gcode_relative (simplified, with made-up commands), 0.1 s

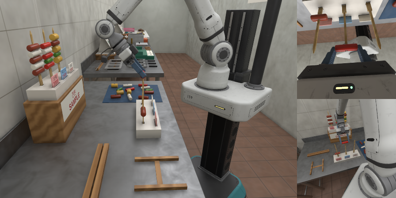R 377 -153 228, -50 41 -76, -64 -77 0, 61. Base. Camera 908 454 451, -63 -67 -39, -73 68 1

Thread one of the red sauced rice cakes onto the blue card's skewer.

G91 G1 X0.0 Y0.2 Z-15.8 A0.0 B0.0 C0.0 S53.2
